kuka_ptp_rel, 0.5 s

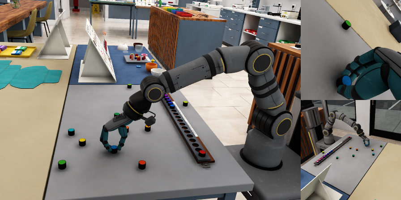R joints -9 25 -12 90 1 29 7, 601 -7 819, 0 0 -100, 99 -15 0, 14, tips 13 25 104, 20 52 105, 6 52 105. Torso joints 362. Base. Camera 700 678 1280, -26 -88 -40, -97 25 7

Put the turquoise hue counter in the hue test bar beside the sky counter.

PTP_REL {A1 3.92, A2 -7.47, A3 0.14, A4 4.06, A5 1.56, A6 3.07, A7 -5.02}
GRIP(0.5)
